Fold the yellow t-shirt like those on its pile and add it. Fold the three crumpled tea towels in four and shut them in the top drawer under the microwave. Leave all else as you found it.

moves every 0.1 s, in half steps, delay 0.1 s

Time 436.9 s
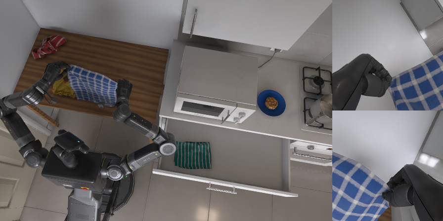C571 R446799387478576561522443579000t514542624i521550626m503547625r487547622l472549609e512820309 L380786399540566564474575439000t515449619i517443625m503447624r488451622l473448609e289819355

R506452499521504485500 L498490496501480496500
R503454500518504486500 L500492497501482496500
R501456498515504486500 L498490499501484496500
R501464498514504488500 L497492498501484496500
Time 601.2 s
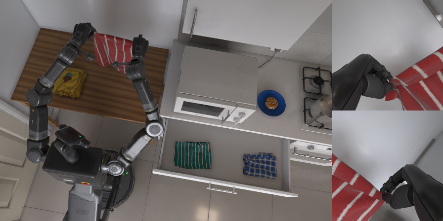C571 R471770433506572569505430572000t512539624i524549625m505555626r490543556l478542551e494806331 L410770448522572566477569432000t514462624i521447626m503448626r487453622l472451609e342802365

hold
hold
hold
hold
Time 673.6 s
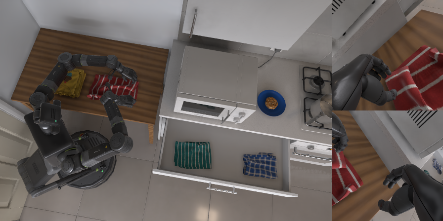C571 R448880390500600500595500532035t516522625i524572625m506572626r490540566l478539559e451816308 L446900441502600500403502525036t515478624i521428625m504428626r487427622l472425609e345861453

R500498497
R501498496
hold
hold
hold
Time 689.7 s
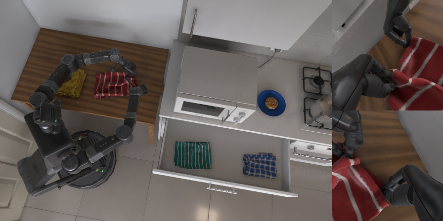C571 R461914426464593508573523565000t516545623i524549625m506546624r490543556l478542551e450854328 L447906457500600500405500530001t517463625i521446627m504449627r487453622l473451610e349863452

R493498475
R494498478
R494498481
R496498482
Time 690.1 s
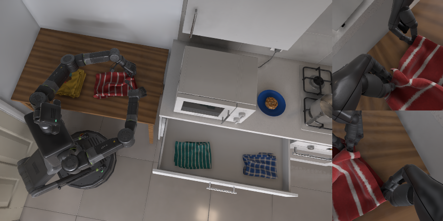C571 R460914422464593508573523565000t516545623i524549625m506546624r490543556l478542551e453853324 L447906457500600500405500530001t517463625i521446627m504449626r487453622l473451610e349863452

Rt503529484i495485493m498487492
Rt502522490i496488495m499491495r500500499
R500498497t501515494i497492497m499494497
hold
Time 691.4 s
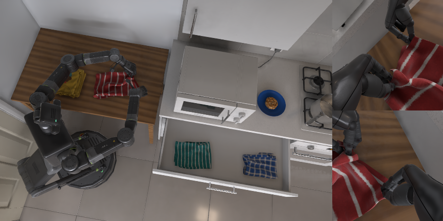C571 R461912424464593508573523565000t517545624i525551626m507545624r490543555l478542550e452853325 L447906457500600500405500530001t516463625i521446627m504449626r487453622l473451610e349863452

R500498527t500520491i496487495
R499498522t501520491m498492496
R499500512t501520491m499492495
R499508502t502522489i494488495m499491494
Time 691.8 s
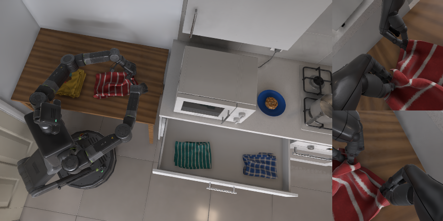C571 R461912430464593508573523565000t516546623i526549625m506544624r490543555l478542550e448854331 L447906457500600500405500530001t516463625i521446627m504449626r487453622l473451610e349863452

R498512499t501527486i493486494m498489493
R500510497t502530484i492485493m498488492
Rt504532481i493483491m498487491
Rt505533481i495479490m498487491
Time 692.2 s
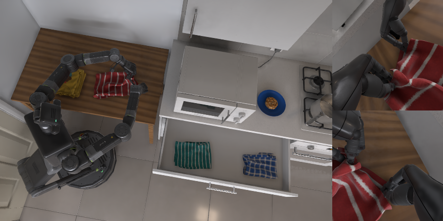C571 R461914430464593508573523565000t515547623i522551626m505543623r490543555l478542550e447855332 L447906457500600500405500530001t516463625i521446627m504449626r487453622l473451610e349863452

hold
Ri493481491
hold
hold
R498496493t504532481 L499498494t500484495i500509496m501505497
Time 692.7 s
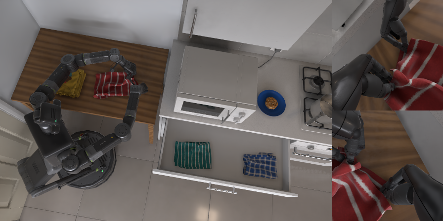C571 R461914430464593508573523565000t516548623i525549625m506543623r490543555l478542550e447855332 L447906457500600500405500530001t516463625i521446627m504449626r487453622l473451610e349863452

R497496488e505492494 L498498489t501472488i499516493m501509495
R496498482 L497500483t504460479i498522489m501512493
R494496478 L497500480i497524489m501513493
R493498475 L495502479t504461479
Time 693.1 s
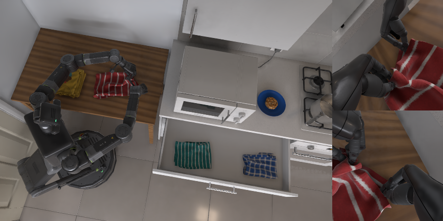C571 R461914428464593508573523565000t516549623i525548625m506543623r490543555l478542550e448854330 L447907455500600500405500530000t517461625i522446627m503449626r487453622l473451610e348863452

R493498475 L497502478
R492498474 L496502475
R490496473 L496502475t503460478i497525488
R492496470 L496504475
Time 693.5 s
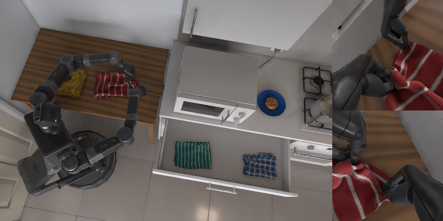C571 R459914424464593508573523564000t516549623i525548625m506543623r490543555l478542550e452853325 L446908450500600500405500530000t517461625i522445627m502449626r487453622l473451610e347864452

R492498470 L496506475
R491498471 L496506475
R490498470 L496506475
R488498469 L496506475500498500500
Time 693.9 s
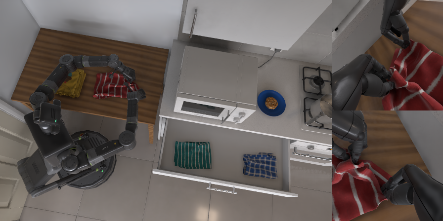C571 R458914418464593508573523565000t516549623i525548625m506543623r490543555l478542550e455852320 L446909446500600500405500530000t516461625i521445627m502449626r487453622l473451610e346865452

R490498470 L496506475e496500502
R490496473e510490480 L495508476e496500502
R489498475 L497508478500500497500e497504500
R490496476 L498508479
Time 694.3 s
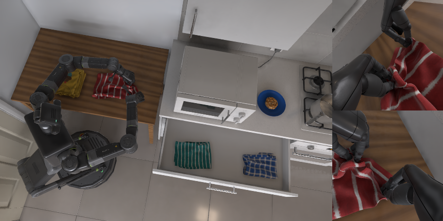C571 R456914412464593508573523565000t516549623i525548625m506543623r490543555l478542550e457851314 L445911441500600500404501529000t516461625i521445627m502449626r487453622l473451610e345865453

R489498477 L497508480
R493498480 L497508483500498500500
R493498482 L498506486
R494498488 L497504490
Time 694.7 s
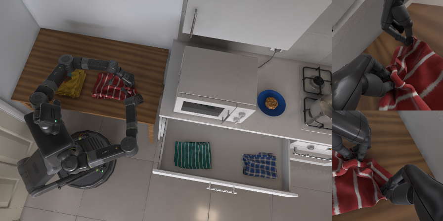C571 R454914408464593508573523565000t516549623i525548625m506543623r490543555l478542550e459850310 L445913438502600500404502529000t516461625i521445627m502449626r487453622l473451610e344866453

L498502493
R500498497
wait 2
L500502497t503466483i499521491m503510495r500497500l499497500
L502502497t501487494i500505497m502497498r500489501l497488501
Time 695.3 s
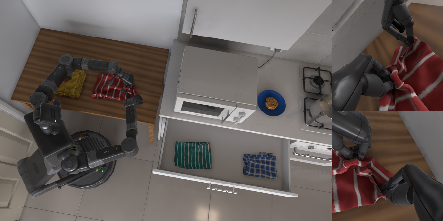C571 R454914407464593508573523565000t516549623i525548625m506543623r490543555l478542550e459849309 L445913437502600500404502529000t516461625i521445627m502449626r487453622l473451610e344867453

L505502496t499511499i501488499m502483499r500480500l498476501
L505500496t499519500i502484500m501481499r500479500l499480500
L505500496t498522501i501482499m501482500l502487499
L505498496t499518500i501486498m501492500r500492499l502495499
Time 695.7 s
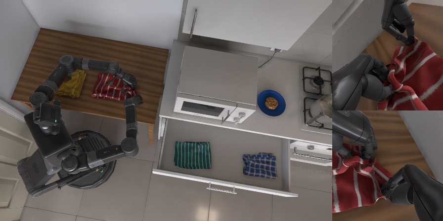C571 R454914407464593508573523565000t516549623i525548625m506543623r490543555l478542550e459849309 L446914437501600499404502529024t515471624i521433626m504433625r487432622l471429610e345867452

L505498496t499512499i501491498
L505498496i500499500
L505496496t500498500i499499501r500502500l500502500
L504496495t501481498i499506500m500503499
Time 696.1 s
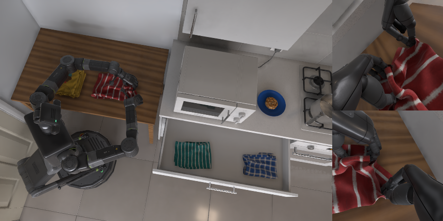C571 R454914407464593508573523565000t516549623i525548625m506543623r490543555l478542550e459849309 L447914437501600499404501529044t514485623i521424625m504428625r487427621l472426610e346867452

L504496495t503467493i499513498m500506498
L505498496t504462487i500518496m500509497
L505498496t503476491i500513497m500507498r500503500l500502500
L505498496t500496500i500504500m500505500r500505500l500505500
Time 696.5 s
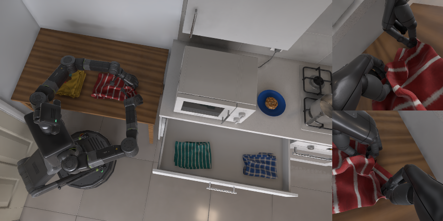C571 R454914408464593508573523565000t516549623i525548625m506543623r490543555l478542550e459849309 L448914436501600500404501529001t517451616i521437623m504434623r487430621l472428610e347867452

Lt499505504i500501501m500502501r500505500l500505500
L502496497t499508505i500500501r500505500l500505500
Lt499508504m500501501r500505500l500505499
Lt499507503i500499501
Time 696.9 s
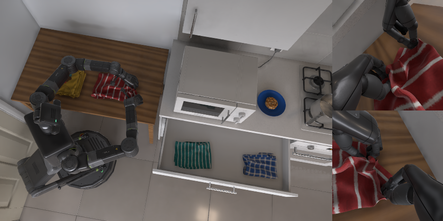C571 R454914407464593508573523565000t516549623i525548625m506543623r490543555l478542550e459849309 L449914436501600500404502529006t516457621i521437624m504437624r487436621l472434610e348867451

L498498499t499506502i500498501l500503500
Lr500502500
L498492499t500503501
L498484499t500503501l500501500
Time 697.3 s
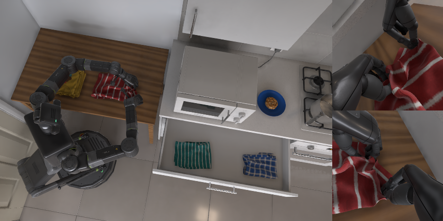C571 R454914407464593508573523565000t516549623i525548625m506543623r490543555l478542550e459849309 L449914436501600500404502529013t515463623i521435625m504437624r487439621l472437609e348867451

L498476499i500499500m500500501
L500472497
L500468497
L500468497
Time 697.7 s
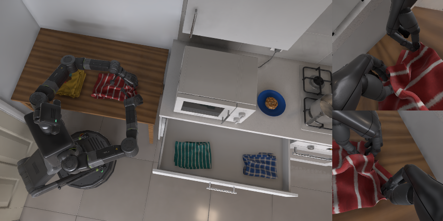C571 R454914407464593508573523565000t516549623i525548625m506543623r490543555l478542550e459849309 L449909436502600500404502529015t515466624i521434625m504437625r487440621l472438609e348866452

L500472497t500504500i500502500m500499500r500498500l500498500
L500474497t500510500i500497500m500494500r500490500l500491500
L498482499t500512500i500494500m500491500l500491500
Lr500490500l500491500
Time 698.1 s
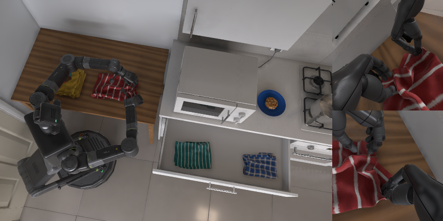C571 R454914407464593508573523565000t516549623i525548625m506543623r490543555l478542550e459849309 L449904436502600499404502529024t515472624i521433625m504434625r487434621l472433609e348863452

L498498499l500495500
Ll500497500
hold
hold
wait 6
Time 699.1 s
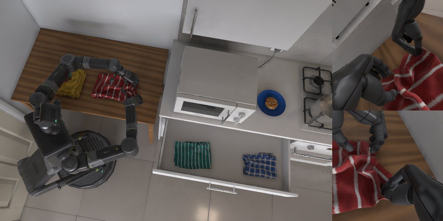C571 R454914407464593508573523565000t516549623i525548625m506543623r490543555l478542550e459849309 L449904436501600500404502529036t515478624i521428625m504428625r487427621l472426609e348863452

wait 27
R503492500
R509486501
R514484505
R514486508
R513490512
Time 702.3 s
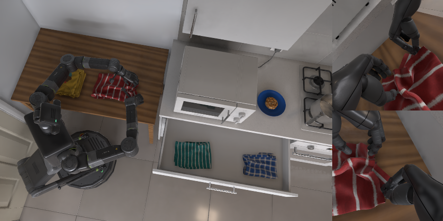C571 R455912408464593508573523565000t516549623i525548625m506543623r490543555l478542550e459849310 L449904436501600500404502529036t515478624i521428625m504428625r487427621l472426609e348863452

R511494518
R511498525
R510498530
R510498527
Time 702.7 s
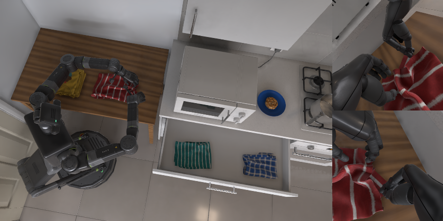C571 R458912412464593508573523565000t516549623i525548625m506543623r490543555l478542550e458850313 L449904436501600500404502529036t515478624i521428625m504428625r487427621l472426609e348863452

R508498523
R503500512t499495501i499502500m501507502r500499504l501499503
R499504504t498494501i500503501m500508503r500498507l501498506
R496510499t497494501r500498507l501498506
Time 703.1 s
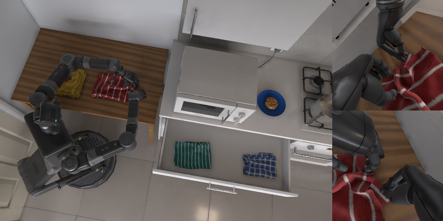C571 R460912417464593507573523565000t516548623i525550626m506544623r490543556l478541551e455851318 L449904436501600500404502529036t515478624i521428625m504428625r487427621l472426609e348863452

R494514498t498498500i499498500m499504502
hold
R498502499t498498499
Rt499506498i498492498m499496500
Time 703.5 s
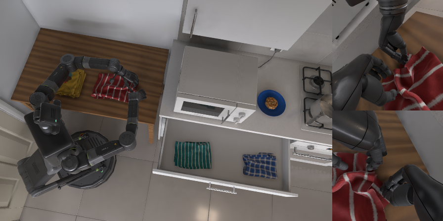C571 R459914418464593508573523565000t516547623i525552626m505546624r490541563l479539557e455852319 L449904436501600500404502529036t515478624i521428625m504428625r487427621l472426609e348863452

Rt501520491i496486494m499490496r500500498l500501499
Rt504532483i493480491m498485492r500500497l501501498
Rt504532481m498486490l501501498
Rt502531482m496487491r500500497l501501498
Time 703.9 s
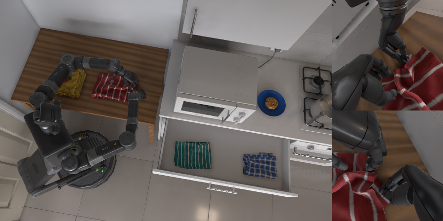C571 R459914418464593508573523565000t518548622i527549625m507543624r490541562l479540556e455852319 L449904436501600500404502529036t515478624i521428625m504428625r487427621l472426609e348863452

R498496493t503531482i492480490m498488491l500500498 L503498502500498500500
R497496490m499492495r500501497l500500498 L506498509
R498498486l500500498 L507498515500496500500
R495498484t499492503i500502501m501512506l500501498e504492491 L508500516500496500500
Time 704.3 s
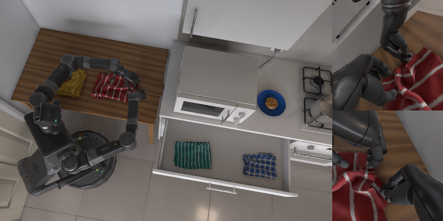C571 R459914417464593508573523565000t515551622i524548625m505538620r490541559l479541553e456852318 L449904437501600499404502528036t515478624i521428625m504428625r487427621l472426609e349863452

R493498482t499491502i501503501m500512506r500500502l500500502 L508500513500494500500
R493496482r500499505l500499504 L505502511500494500500
R491498481t497497499i499497499m499508504r500499505l501498505 L502506504
R491496481t497496500i499498499m499509504l501499502 L502510501
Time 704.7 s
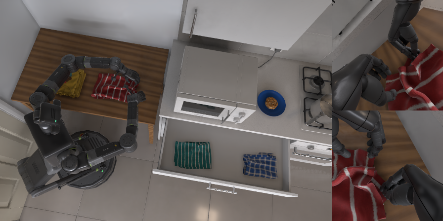C571 R458914414464593508573523565000t517549622i526553626m505541621r490541560l478540554e457851315 L451905440501600499403502524036t515478624i521428625m504428625r487427621l472426609e350863451

R493498480t497497500i499498499m499508504 L500512497
R491498481r500500499 L500514497
R492498484l500501499 L498514496
R495496486i500499500 L498512499
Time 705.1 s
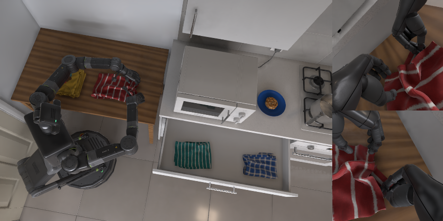C571 R456914411464593508573523565000t516549621i526552626m505542621r490541562l479539556e458850312 L451908441501600499403501524036t515478624i521428625m504428625r487427621l472426609e350864451

R496498492t498503499i498493498m499501503 L498506499e502498501
R498498496t500516493i495486495m499495499r500501499l500500499
Rt502528484i493481491m498490494r500501498l500500498
Rt502529483m498490493r500500497
